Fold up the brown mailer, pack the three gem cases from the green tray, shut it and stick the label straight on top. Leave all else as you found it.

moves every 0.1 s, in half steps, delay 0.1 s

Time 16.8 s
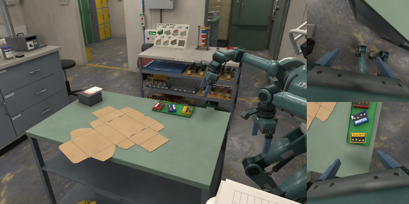C527 R568640554466594501505500600110e632603611 L602645438500600500505500600110e643589374

B518537502
B517536502
B516535502
B516534502
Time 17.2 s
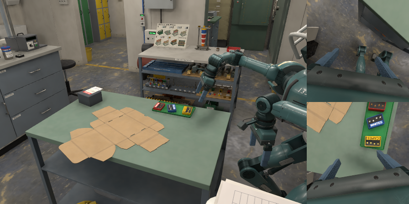C527 R559640538466594501504500600110e623603595 L594645421500600500504500600110e635589358

B516532501
B514530501
B513527502
B512524502
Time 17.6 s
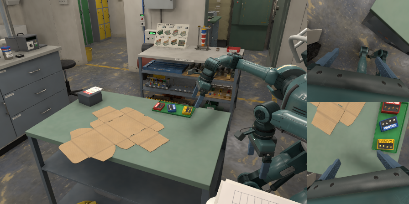C527 R552640524466594501503500600110e615603582 L588645408500600500503500600110e629590345

B510521501
B508518500
B507515501
B506512501
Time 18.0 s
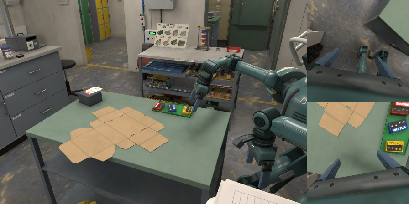C527 R548640515466594501503500600110e611603573 L584645399500600500503500600110e625590336

B504508500
B502504500
hold
hold
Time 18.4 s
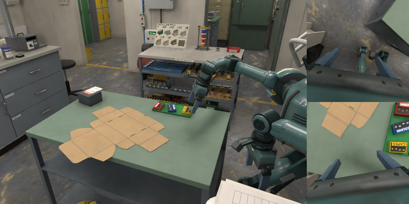C527 R546640513466594501503500600110e609603571 L582645397500600500503500600110e624590334

R458510506500500506500
R416520512501502510500
R402526514501502510500
R402524514501502512500
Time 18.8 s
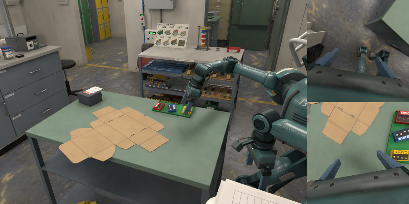C527 R532643515461592501504500600110e605605567 L582645397500600500503500600110e624589334

R402524514502502514500
R404528513500502515500
R406536513500502515500
R408542514502502514500
